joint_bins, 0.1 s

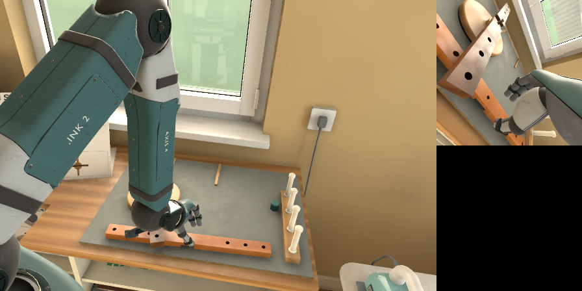R joints 8 48 138 -51 -32, 479 -66 76, 18 -35 -92, 95 30 7, 49, tips 15 15 124, 23 79 125, 6 79 125. Torso joints 697. Base. Camera -17 -309 706, 79 30 -54, 40 -91 7

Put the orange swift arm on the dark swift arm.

128 130 123 135 126 131 128 128 128 128 128 128 128 128 128 128 128 128 128
